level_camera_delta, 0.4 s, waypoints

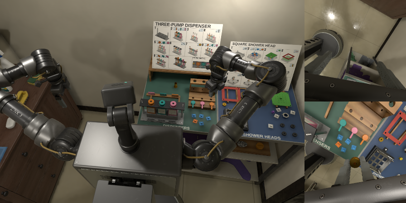R 281 980 754, 0 100 1, 80 -1 60, 24. L -496 890 698, 0 100 0, -5 0 100, 110. Base. Camera 2057, -4 81 59, 100 6 0

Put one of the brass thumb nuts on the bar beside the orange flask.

R398483507500450501496 L500500500500500500500 B500500500
